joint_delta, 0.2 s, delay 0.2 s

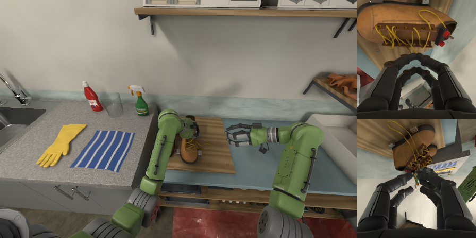R joints 29 -14 84 48 113 -132 -103, 545 -200 262, 40 78 -49, -87 49 8, 14, tips 19 -15 147, 18 15 147, -18 15 147, -18 -15 147. L joints -19 19 18 101 54 -119 -119, 605 -44 206, 52 -44 -73, 83 5 56, 0, tips 19 5 148, 18 -6 148, -18 -5 149, -18 6 148. Torso joints 675. Base. Camera 116 13 730, 74 4 -67, 6 -100 1

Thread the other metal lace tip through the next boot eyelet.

R499483493555491501700501t500501500i500500500m500500500r500500500 L513546544455666384666500t500489495i500518491m500519490r500482491 T501 B500500500
